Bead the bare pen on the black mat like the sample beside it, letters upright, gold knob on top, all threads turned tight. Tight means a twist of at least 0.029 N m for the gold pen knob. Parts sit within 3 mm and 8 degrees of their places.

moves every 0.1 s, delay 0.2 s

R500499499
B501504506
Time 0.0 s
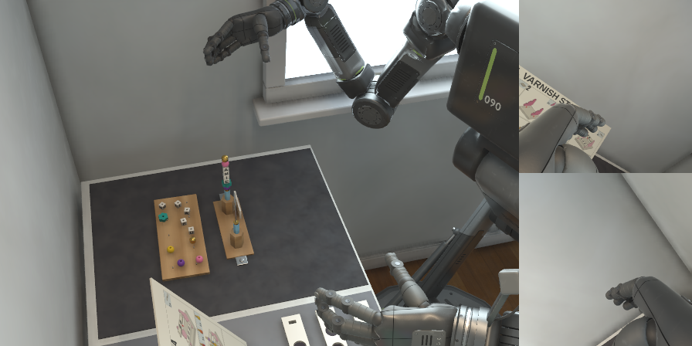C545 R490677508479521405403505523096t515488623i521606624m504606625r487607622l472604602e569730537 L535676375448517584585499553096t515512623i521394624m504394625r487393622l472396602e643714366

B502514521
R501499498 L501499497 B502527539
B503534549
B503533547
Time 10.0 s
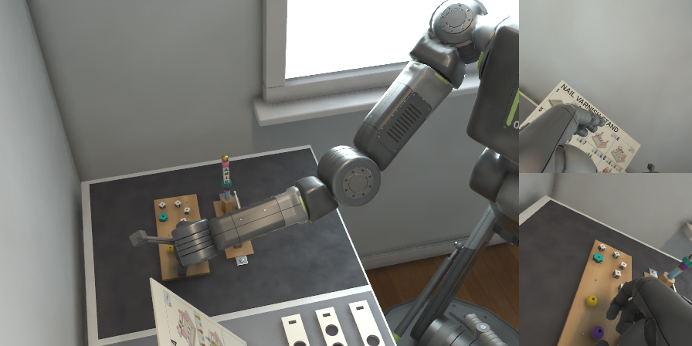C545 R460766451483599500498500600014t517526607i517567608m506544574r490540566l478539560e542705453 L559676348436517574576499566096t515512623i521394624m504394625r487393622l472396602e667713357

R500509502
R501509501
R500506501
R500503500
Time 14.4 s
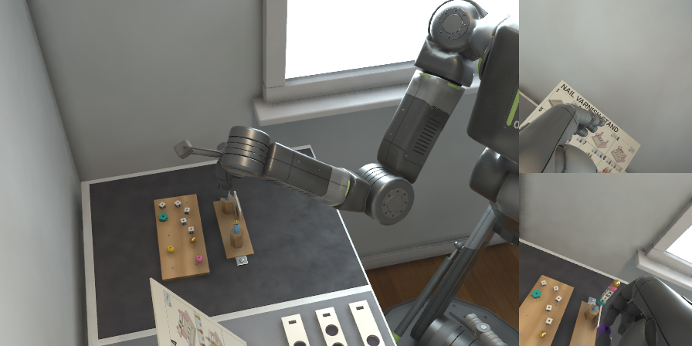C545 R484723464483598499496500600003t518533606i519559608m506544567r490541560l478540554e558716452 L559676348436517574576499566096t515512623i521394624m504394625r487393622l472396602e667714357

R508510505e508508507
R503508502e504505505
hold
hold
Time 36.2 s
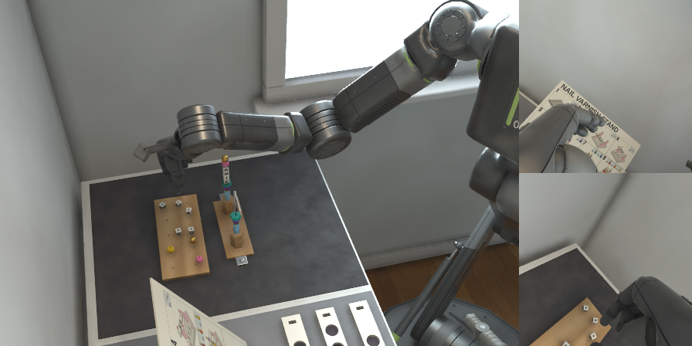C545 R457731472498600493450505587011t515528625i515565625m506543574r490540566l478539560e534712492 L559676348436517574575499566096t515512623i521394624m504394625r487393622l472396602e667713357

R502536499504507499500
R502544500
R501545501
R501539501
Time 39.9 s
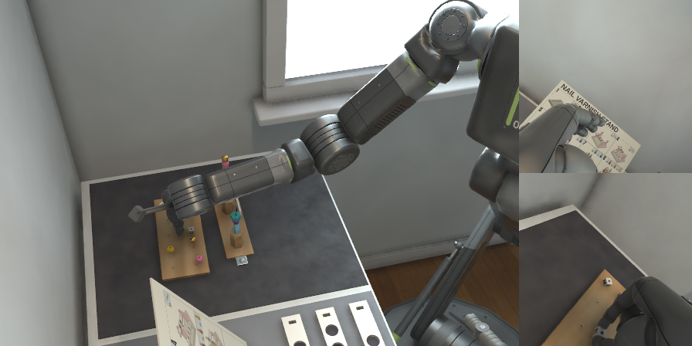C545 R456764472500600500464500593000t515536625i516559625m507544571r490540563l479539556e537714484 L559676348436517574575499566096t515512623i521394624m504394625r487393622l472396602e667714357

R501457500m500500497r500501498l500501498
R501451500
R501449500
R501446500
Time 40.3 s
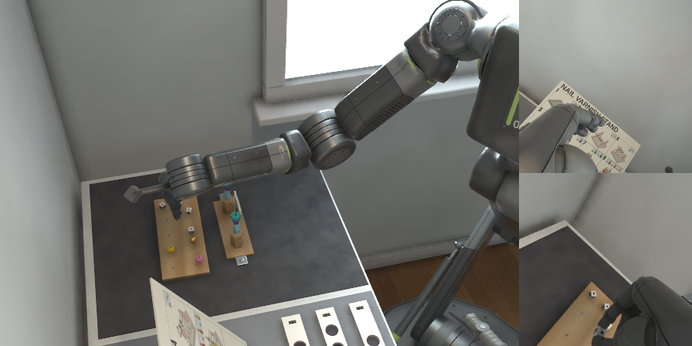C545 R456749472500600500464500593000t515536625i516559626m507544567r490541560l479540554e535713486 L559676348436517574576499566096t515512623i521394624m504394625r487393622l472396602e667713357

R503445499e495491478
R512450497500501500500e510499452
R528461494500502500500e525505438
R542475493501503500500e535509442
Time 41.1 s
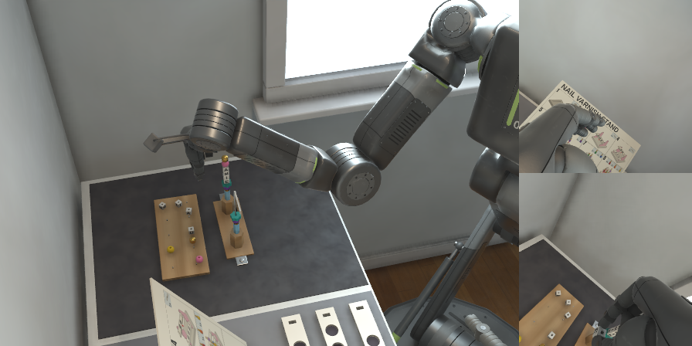C545 R473718469500600499468501595000t515536625i516559626m507544566r490541559l479540553e544712461 L559676348436517574576499566096t515512623i521394624m504394625r487393622l472396602e667713357

R528507495501501500500e526509489
R519510497501501500500
R511510499
R504508500
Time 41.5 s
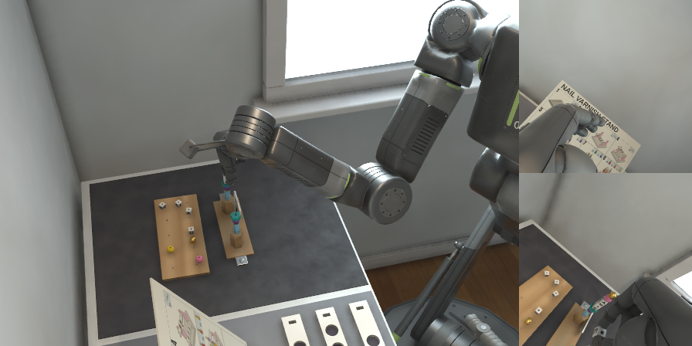C545 R487720467500600499469500595000t515536625i516559626m507544566r490541559l479540553e558716453 L559676348436517574576499566096t515512623i521394624m504394625r487393622l472396602e667714357

R501504501
R501501501
hold
hold
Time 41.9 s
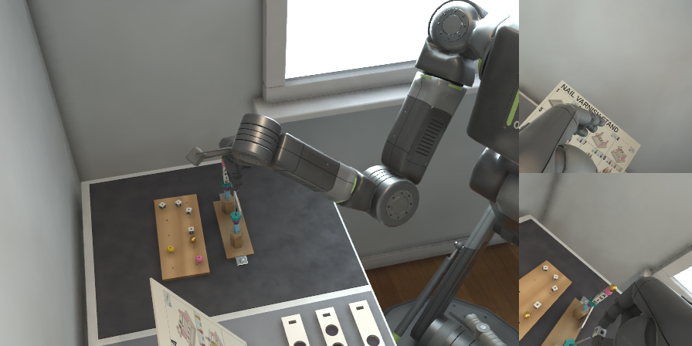C545 R489723467500600500470500595000t515536625i516559626m507544566r490541559l479540553e561718453 L559676348436517574576499566096t515512623i521394624m504394625r487393622l472396602e667714357

R500502500500501500500e498501504
R500504500500502500500
R500505501500502500500
R500504500500502500500
R500503500
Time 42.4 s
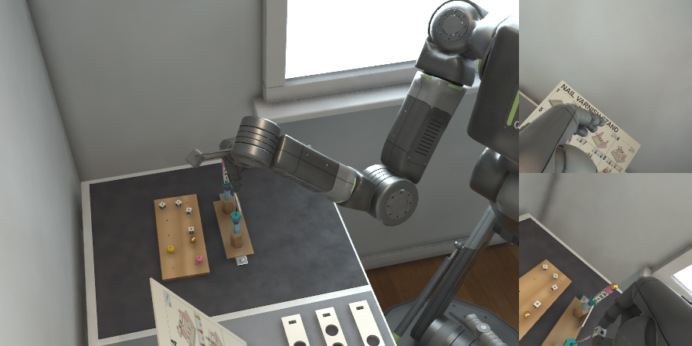C545 R489724466500600500471500596000t515536625i516559626m507544566r490541559l479540553e561719454 L559676348436517574575499566096t515512623i521394624m504394625r487393622l472396602e667713357

R500502500
R500502501
R500502501
R501503501e500503505
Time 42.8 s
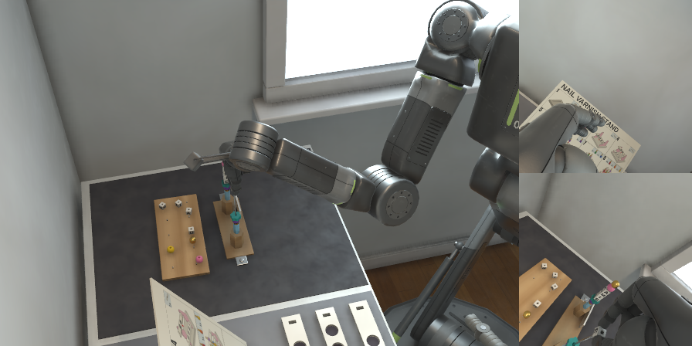C545 R488726466500600500473500596000t515536625i516559626m507544566r490541559l479540553e561719454 L559676348436517574575499566096t515512623i521394624m504394625r487393622l472396602e667713357

R501504501e500504506
R501507501e501504506
R500510501e502505507
R500515501e502507511
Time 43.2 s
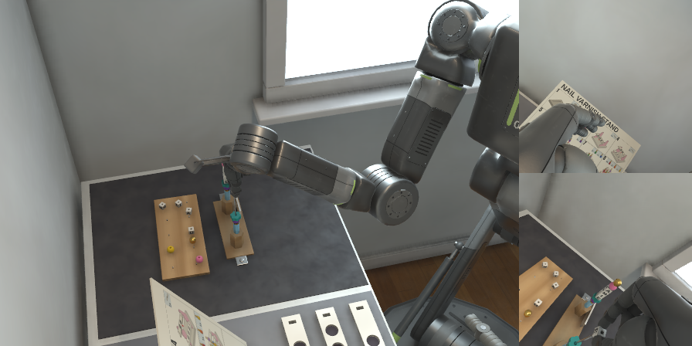C545 R488727466500600500473500596000t515536625i516559626m507544566r490541559l479540553e562720455 L559676348436517574575499566096t515512623i521394624m504394625r487393622l472396602e667714357

R500519502e503509514
R501523501e504510516
R501523501e504509516
R501519501e503507513
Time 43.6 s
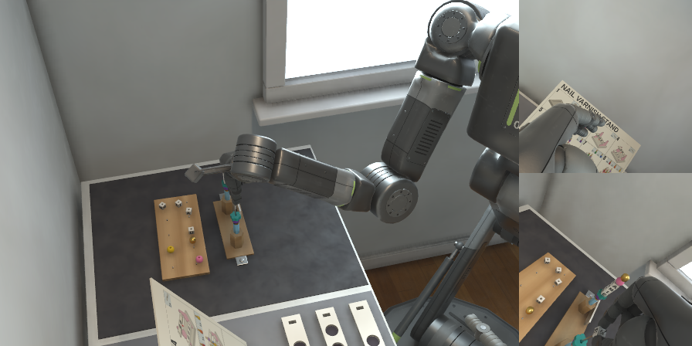C545 R488734466500600500473500596000t515536625i516559626m507544566r490541559l479540553e563723459 L559676348436517574575499566096t515512623i521394624m504394625r487393622l472396602e667714357

R501513501e502504509
R500506501e500502505
hold
hold
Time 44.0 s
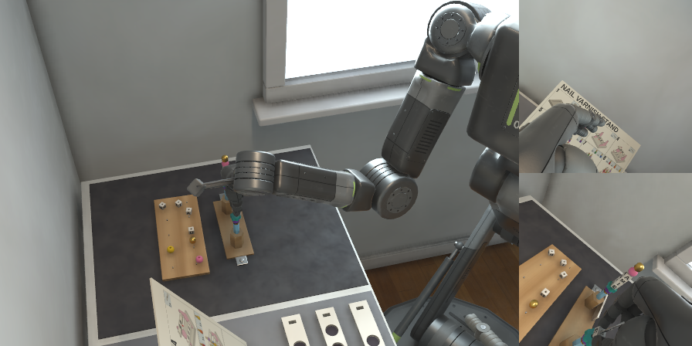C545 R488742466500600500473500596000t515536625i516559626m507544566r490541559l479540553e564726465 L559676348436517574575499566096t515512623i521394624m504394625r487393622l472396602e667713357

hold
Rt501503499i500497499
Rt500501500i500499500e498501503
Rt500499500i500501500
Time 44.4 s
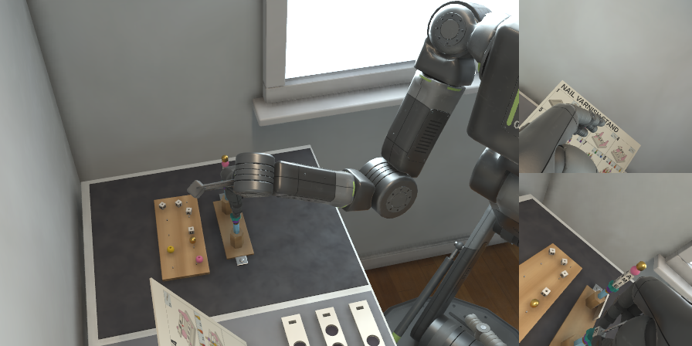C545 R488743466500600500473500596000t515536625i516559626m507544566r490541559l479540553e564726465 L559676348436517574575499566096t515512623i521394624m504394625r487393622l472396602e667713357

Rt500499500i500502500
Rt500498500i500502500
Rt500497500i499503500
Rt500493500i499505500m500500502r500500502l500500502
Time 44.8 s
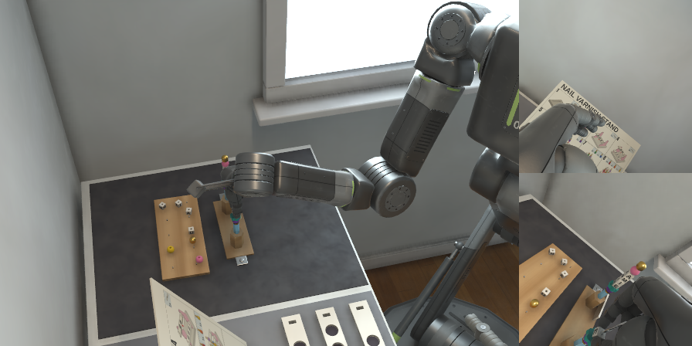C545 R488742466500600500473500596003t515534625i516561626m507544566r490541559l479540553e563726466 L559676348436517574576499566096t515512623i521394624m504394625r487393622l472396602e667714357

Rt500495500m500501504l501498503
Ri500502500l501498503
Rm499501503r500500502l500499503
hold
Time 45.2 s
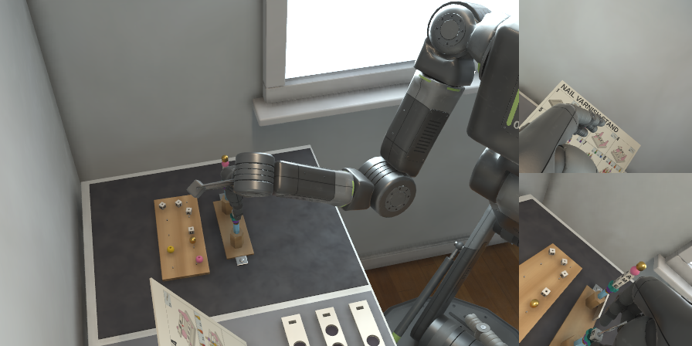C545 R488742466500600500473500596012t515528625i515565626m507544569r491541561l479539556e563726466 L559676348436517574576499566096t515512623i521394624m504394625r487393622l472396602e667714357

Rm500500502r499500502l500500502
Rr499500502
Rm500500502r500500502l500500502
R501494501r500500502
R501485501m500499501e499495490
R500473501m500499501e498489479
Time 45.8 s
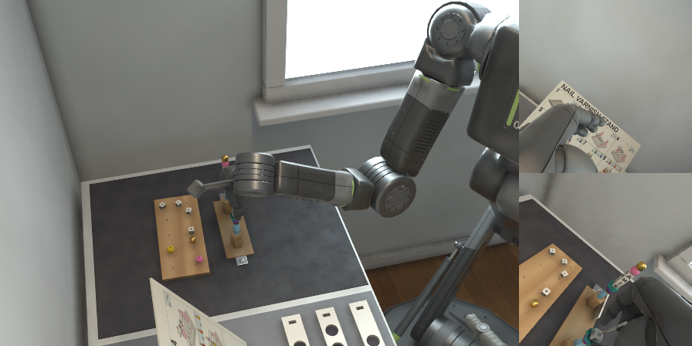C545 R488742466500600500473500596012t515528625i515565626m506545573r490541565l478539559e563726466 L559676348436517574575499566096t515512623i521394624m504394625r487393622l472396602e667714357

R500463500500501500500e495484472
R497459503500504502500e490482474
R491465508501508504500e486483482
R485476513502512507500
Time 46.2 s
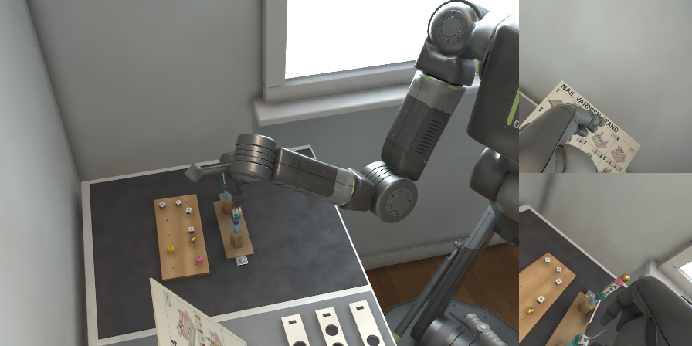C545 R488730466500600500474500597012t515528625i515565626m506544574r490541566l478539560e562722459 L559676348436517574575499566096t515512623i521394624m504394625r487393622l472396602e667713357

R481487517502515508500
R479495519502517509500e481494507
R478498519502517510500e482493506
R478499518502517510500e485490501
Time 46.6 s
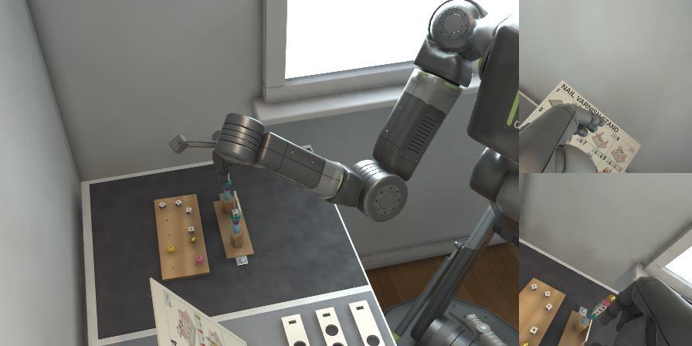C545 R481722472490599503492496600012t515528625i515565626m506544574r490541566l478539560e556716454 L559676348436517574575499566096t515512623i521394624m504394625r487393622l472396602e667713357

R478499518502517510500
R478499518502517510500
R478500518502517509500
R478501518502517509500
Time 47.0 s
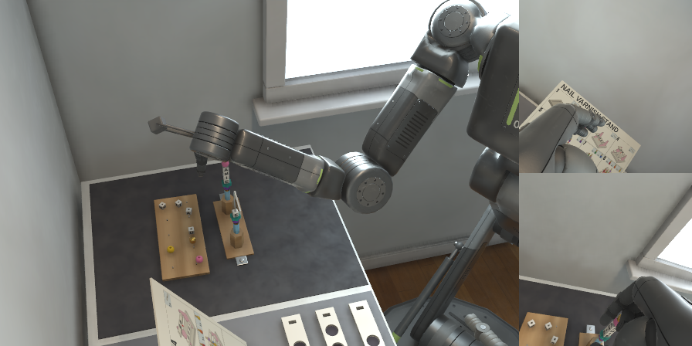C545 R471722479478597510517494598012t515528625i515565626m506544574r490541566l478539560e549712456 L559676348436517574575499566096t515512623i521394624m504394625r487393622l472396602e667713357

R477502518502517510500
R479506517502516510500
R481511515502516510500
R485518512502517509500
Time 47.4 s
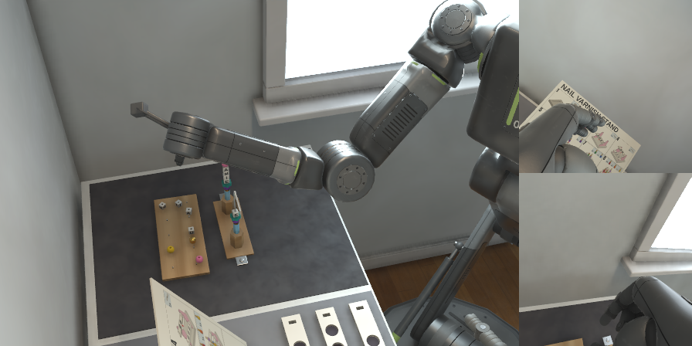C545 R461723487469593519541495591012t515528625i515565626m506544574r490541566l478539560e541707458 L559676348435517574575499566096t515512623i521394624m504394625r487393622l472396602e667713357

R489523508502516509500
R494531504502513508500
R498541502501508505500
R501546501500504502500
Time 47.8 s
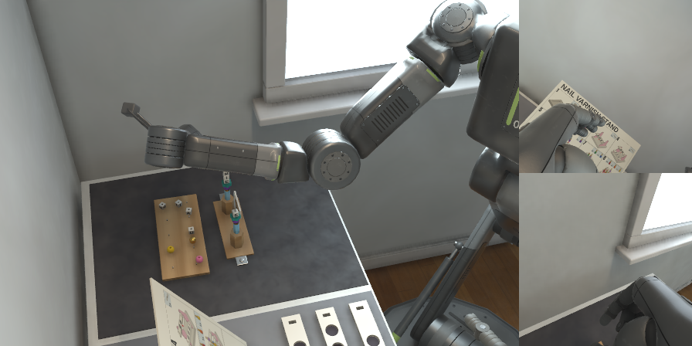C545 R455731491463588530562499579012t515528625i515565626m506544574r490541566l478539560e534702461 L559676348436517574575499566096t515512623i521394624m504394625r487393622l472396602e667713357

R501547501
R501542500
R501535500
R501526500
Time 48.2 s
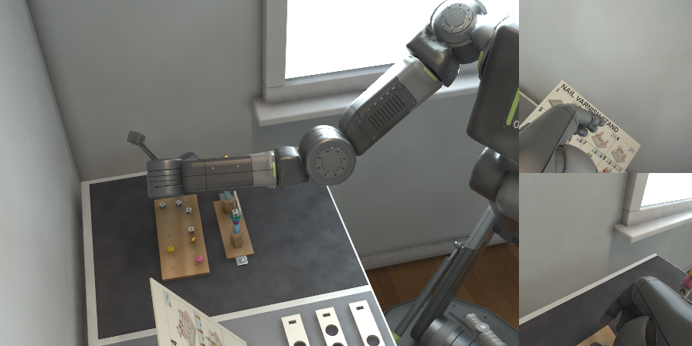C545 R454751492463587533566500575012t515528625i515565626m506544574r490541566l478539560e533703465 L559676348436517574575499566096t515512623i521394624m504394625r487393622l472396602e667713357

R501519500
R501511500
R501504500
hold
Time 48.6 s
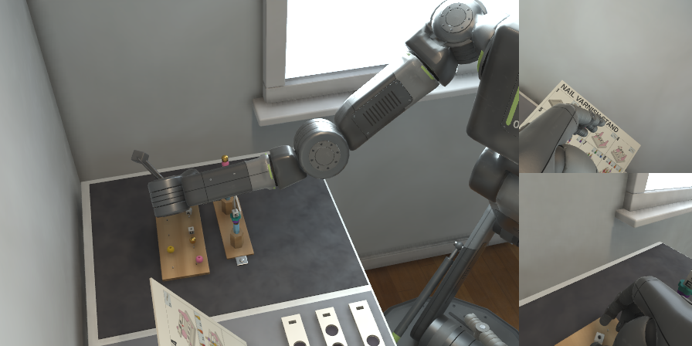C545 R454761492462587533566500575012t515528625i515565626m506544574r490541566l478539560e531702468 L559676348436517574575499566096t515512623i521394624m504394625r487393622l472396602e667713357

hold
hold
R502500503
R503502505
R503506504
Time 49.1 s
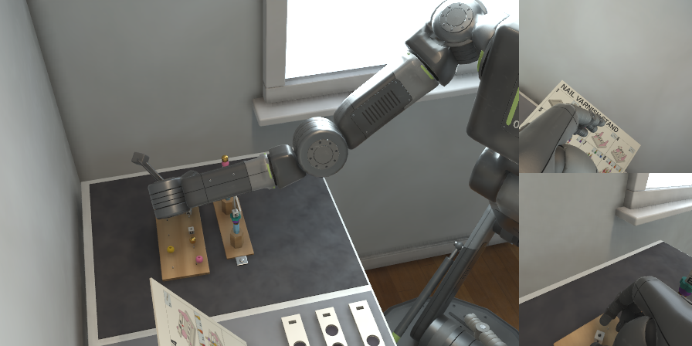C545 R454762492462587532566500575012t515528625i515565626m506544574r490541566l478539560e530701468 L559676348436517574575499566096t515512623i521394624m504394625r487393622l472396602e667713357

R502509502
R501509501
R500506501
R501503500
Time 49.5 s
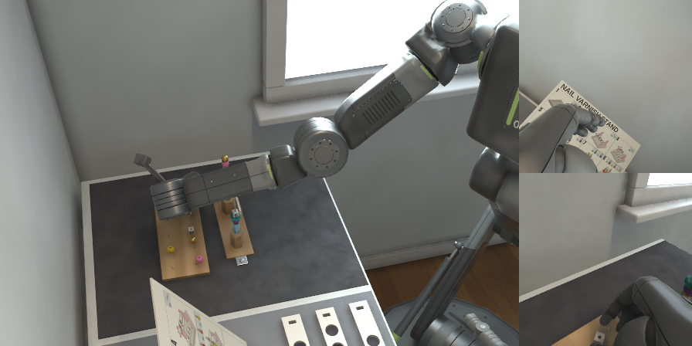C545 R455765493462587532566500575012t515528625i515565626m506544574r490541566l478539560e530702469 L559676348436517574575499566096t515512623i521394624m504394625r487393622l472396602e667713357

hold
Rt500500499
hold
Rt500505500i500496500
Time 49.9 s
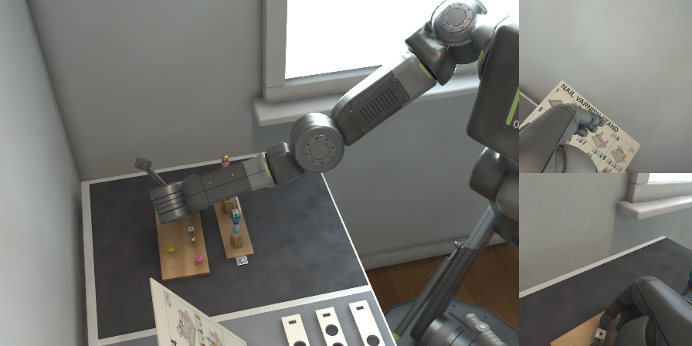C545 R455767493462587532566500575012t515528625i515565626m506544574r490541566l478539560e529700470 L559676348436517574575499566096t515512623i521394624m504394625r487393622l472396602e667713357

Rt500505500i500494500
Rt500505500i501494500
Rt500505500i501493500
Rt500505500i501494500
Rt500501499i500497499
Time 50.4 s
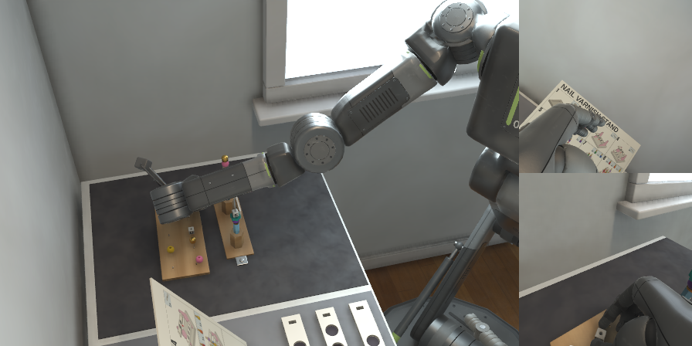C545 R455767493462587532566500575004t515533625i516560626m506544574r490541566l478539560e529700470 L559676348436517574575499566096t515512623i521394624m504394625r487393622l472396602e667713357

Rt500505498i501494497m500500499r500500499l501501498
Rm500500497r500500497l501500497
R501497501i500496499l501500497
R501492501t500505499m500500497r500500497l500500497
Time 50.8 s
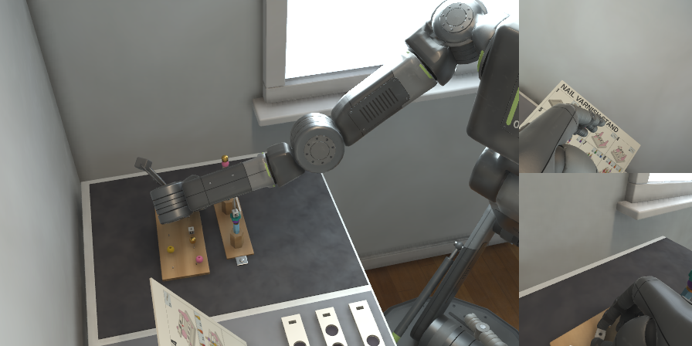C545 R455767493462587532566500575002t515533624i516557626m506544574r490541565l479539560e529700470 L559676348436517574575499566096t515512623i521394624m504394625r487393622l472396602e667713357

R501486500m500500497
R501477500r500501498l500501499
R501469500
R501461500
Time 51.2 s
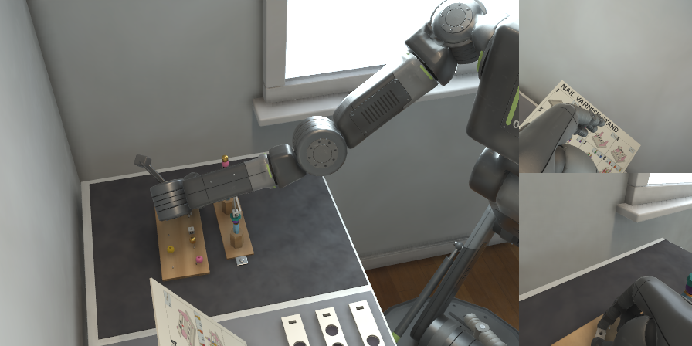C545 R455764493462587532566500575002t515534624i516558626m506544570r490541562l479539556e530702469 L559676348436517574576499566096t515512623i521394624m504394625r487393622l472396602e667713357

R501455500
R501449500
R501447500501499501500
R502452500501495501500e504499489
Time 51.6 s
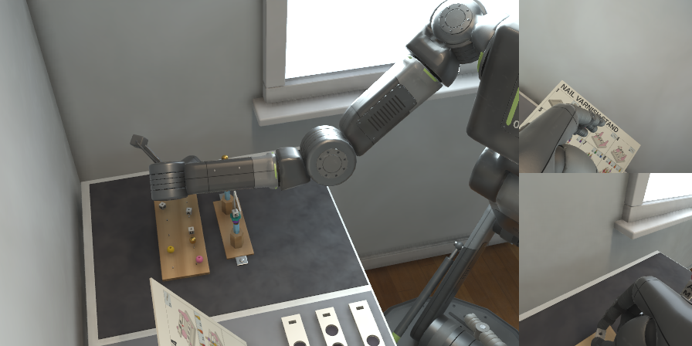C545 R455750493462587532565500576002t515534624i516557626m506544569r490541561l479540555e534705466 L559676348436517574576499566096t515512623i521394624m504394625r487393622l472396602e667713357

R504459499500491500500t501505498i501495498m500500499l500500499
R509466495500486500500t501506498i501494498r500500499
R514473490501483500500t501504499i501496499
R519481486501481500500
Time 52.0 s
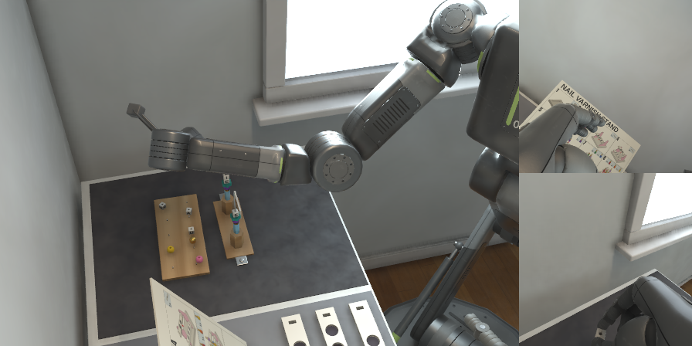C545 R455730492460587530560501580002t515534624i516557626m506544569r490541561l478540555e536705461 L559676348436517574576499566096t515512623i521394624m504394625r487393622l472396602e667713357

R522488483500481500500t501505499i501495499
R524494481500481500500t501507498i501493498m500500499
R524497481501481500500t500505499i500495498e531523503
R524499480501481500500e527525515
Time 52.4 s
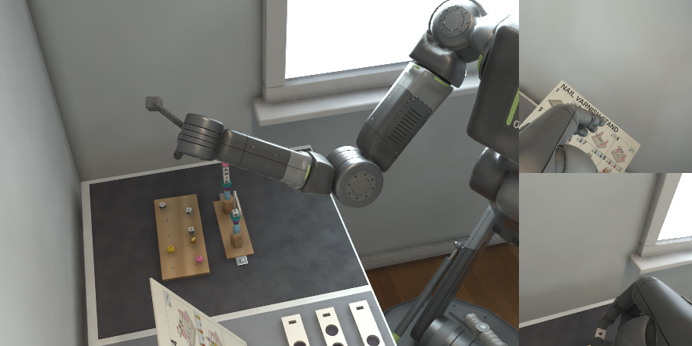C545 R462722486453587518537501593002t515534624i516557626m506544568r490541560l478540554e547713458 L559676348436517574576499566096t515512623i521394624m504394625r487393622l472396602e667713357

R524500481500482500500m500500501e524523519
R524500481499481500500e523520518
R524499481500481500500e522517518
R523499481500481500500e520515519
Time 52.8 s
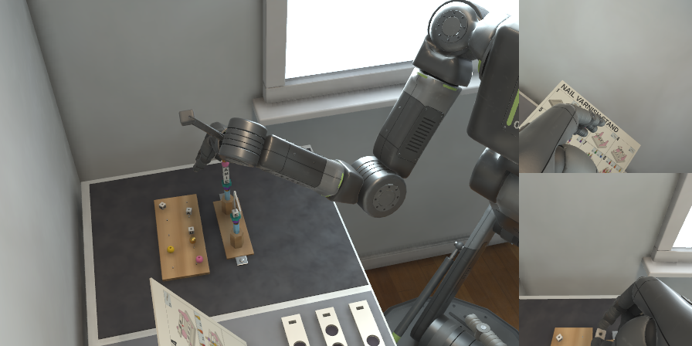C545 R472721477450586506511500599002t515534625i516557626m506544567r490541560l478540554e559722462 L559676348436517574576499566096t515512623i521394624m504394625r487393622l472396602e667714357

R523500480500481500500e519513519
R521504483500484500500e516512521
R517507486500487500500e512510523
R510510492499491500500e509507518
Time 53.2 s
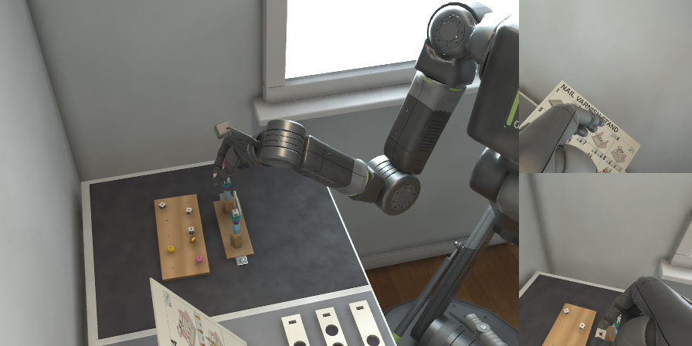C545 R482721468450586492484500599002t515534625i516557626m506544568r490541560l478540554e567729470 L559676348436517574576499566096t515512623i521394624m504394625r487393622l472396602e667713357

R504510497499495499500
R501506500
hold
hold
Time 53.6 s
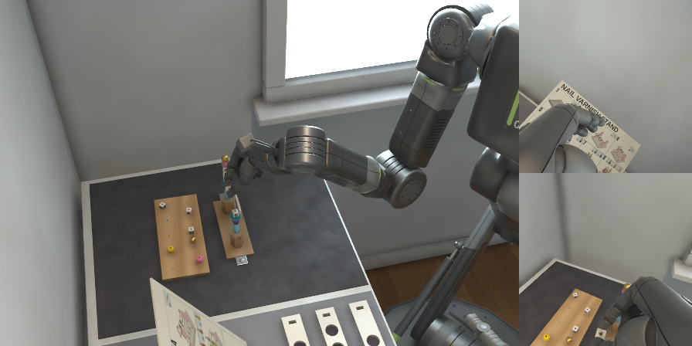C545 R487725464452586485470500595002t515534625i516557626m506544568r490541560l478540554e572732477 L559676348436517574576499566096t515512623i521394624m504394625r487393622l472396602e667714357

hold
R502500503500501501500
R504500506500502501500
R505500507500502500500
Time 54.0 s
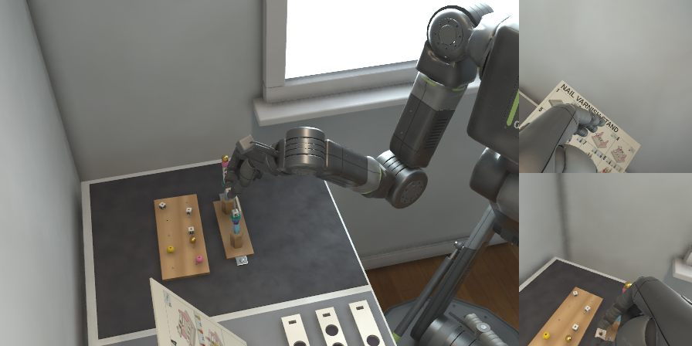C545 R487725464452587485470500595002t515534625i516557626m506544568r490541560l478540554e572732477 L559676348436517574576499566096t515512623i521394624m504394625r487393622l472396602e667714357

R505500506500502499500
R504500504500502500500
R502500503
R501501502
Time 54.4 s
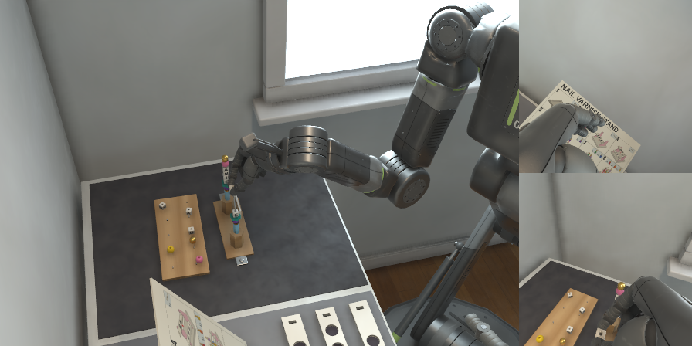C545 R488726466452587486473500596002t515534625i516557626m506544568r490541560l478540554e574733478 L559676348436517574576499566096t515512623i521394624m504394625r487393622l472396602e667714357

R500502501
R500503500
R500504500
R500507501
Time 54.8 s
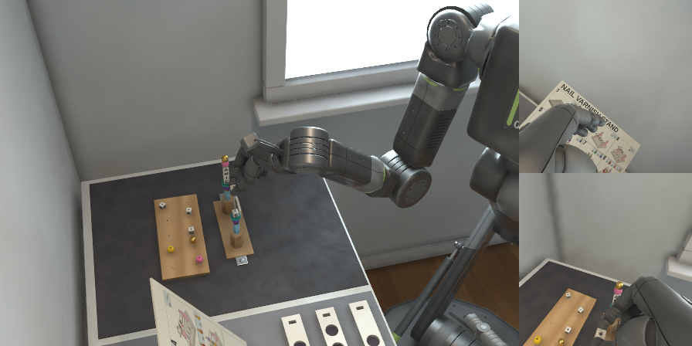C545 R489727467451586487473500596002t515534625i516557626m506544568r490541560l478540554e575733479 L559676348436517574575499566096t515512623i521394624m504394625r487393622l472396602e667714357

R500509501
R500513501
R500517501
R501520501
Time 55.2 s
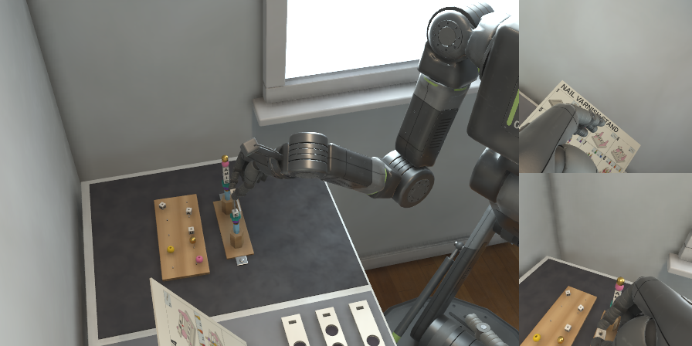C545 R489730467451586487473500596002t515534625i516557626m506544568r490541560l478540554e576734479 L559676348436517574575499566096t515512623i521394624m504394625r487393622l472396602e667714357

R501520501
R500517501
R500512501e503501505
R500507501
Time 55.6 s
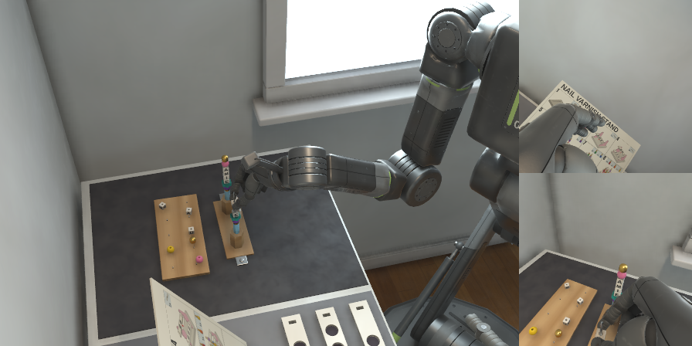C545 R489738467451586487473500596002t515534625i516557625m506544568r490541560l478540554e580735481 L559676348436517574575499566096t515512623i521394624m504394625r487393622l472396602e667714357

hold
hold
hold
hold
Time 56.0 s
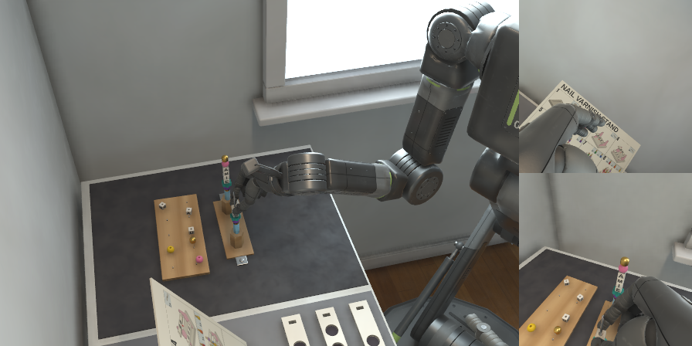C545 R489741467451586487473500596002t515534625i516557625m506544568r490541560l478540554e582735482 L559676348436517574575499566096t515512623i521394624m504394625r487393622l472396602e667714357

hold
R499499501
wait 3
Rt501503499i500498499
Rt500501500i500500501
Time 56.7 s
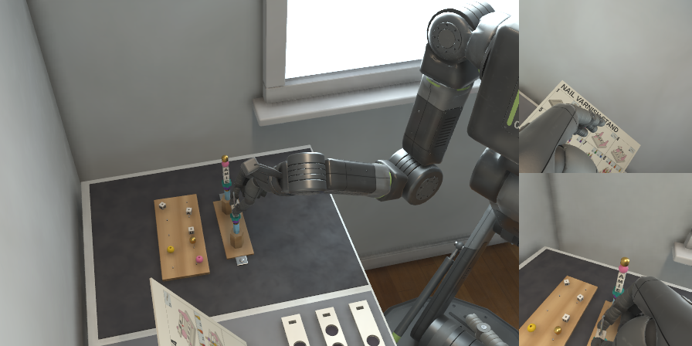C545 R489741467451586487473500596002t515534625i516557625m506544568r490541560l478540554e581735482 L559676348436517574575499566096t515512623i521394624m504394625r487393622l472396602e667714357

Rt500499500i500501500
Rt500498500i500502500
Ri500503499
Rt500498500i499503500
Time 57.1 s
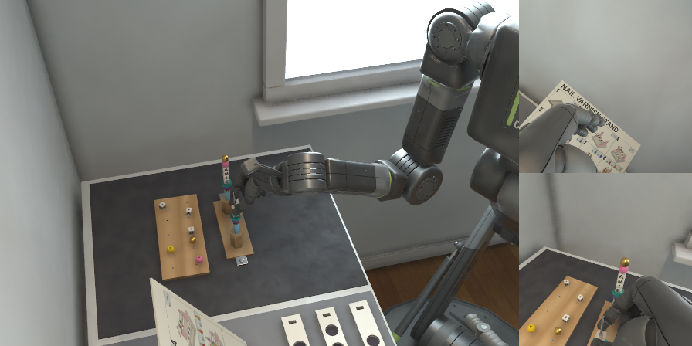C545 R489741467451586487473500596004t515532625i516558626m506544568r490541560l478540554e581735482 L559676348436517574575499566096t515512623i521394624m504394625r487393622l472396602e667714357

Rt500496500i499506500m500500502r500500502l500500502
Rm500499503r500500503
Rt500499500m500499504r500500503l500500503
Ri500502500
